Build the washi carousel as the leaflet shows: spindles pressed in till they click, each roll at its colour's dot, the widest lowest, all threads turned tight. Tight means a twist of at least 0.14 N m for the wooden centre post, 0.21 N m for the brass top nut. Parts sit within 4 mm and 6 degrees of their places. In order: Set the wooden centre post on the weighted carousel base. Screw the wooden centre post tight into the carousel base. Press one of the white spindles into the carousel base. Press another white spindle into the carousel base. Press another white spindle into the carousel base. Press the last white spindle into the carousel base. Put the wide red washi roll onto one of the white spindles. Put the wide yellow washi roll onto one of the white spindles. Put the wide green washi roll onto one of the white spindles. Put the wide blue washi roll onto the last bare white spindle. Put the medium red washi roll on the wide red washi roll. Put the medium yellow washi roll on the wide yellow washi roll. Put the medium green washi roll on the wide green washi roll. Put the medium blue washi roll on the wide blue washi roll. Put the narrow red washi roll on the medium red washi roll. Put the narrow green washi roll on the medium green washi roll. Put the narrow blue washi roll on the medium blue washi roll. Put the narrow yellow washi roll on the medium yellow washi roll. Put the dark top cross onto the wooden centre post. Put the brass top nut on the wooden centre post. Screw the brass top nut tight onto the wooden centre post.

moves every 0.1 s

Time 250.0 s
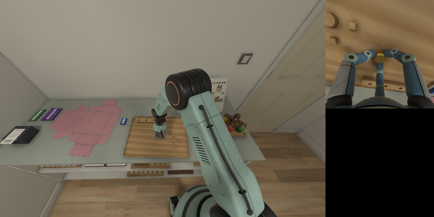C548 R494686351500600501404499528025t500480646i518511646m482511647e516550309 E492548

Rt500511495
R500494500
R500484500
R506474501
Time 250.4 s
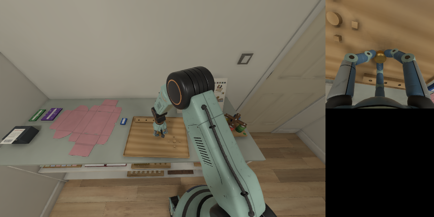C548 R494681351499600501404499528024t500481646i518510646m482511646e517548308 E492548

R518466503500498500500
R532468504500496500500t500512495i486491493m515490492
R543477505499495500500t500513494i484490491m517489491
R548486507499494499500t500515493i482489490m519488489
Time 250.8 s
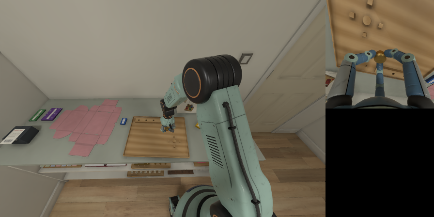C547 R509669353499600501402499522024t500481646i517510646m482510646e527538304 E492548

R551490507500492499500
R550492506500491500500i482490490
R551492506500491500500
R551492507500491499500
